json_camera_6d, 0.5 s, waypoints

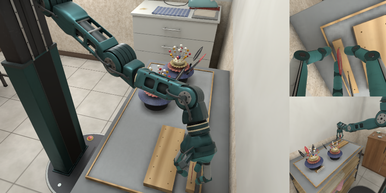R 149 234 645, -1 85 52, -39 -48 79, 33, tips 0 -25 152, 21 12 153, -21 12 153. Base. Camera 675, -1 -78 -63
{"arm": {"position": [0.149, 0.234, 0.645], "rotation": [-0.923, 0.195, -0.332, -0.385, -0.481, 0.787], "gripper": 0.033, "thumb": [0.000, -0.025, 0.152], "index": [0.021, 0.012, 0.153], "middle": [-0.021, 0.012, 0.153]}, "base": [0.000, 0.000, 0.000]}

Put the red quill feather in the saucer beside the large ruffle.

{"arm": {"position": [0.150, 0.234, 0.645], "rotation": [-0.923, 0.195, -0.333, -0.386, -0.480, 0.788], "gripper": 0.021, "thumb": [0.000, -0.020, 0.153], "index": [0.016, 0.009, 0.153], "middle": [-0.016, 0.009, 0.153]}, "base": [0.000, 0.000, 0.000]}
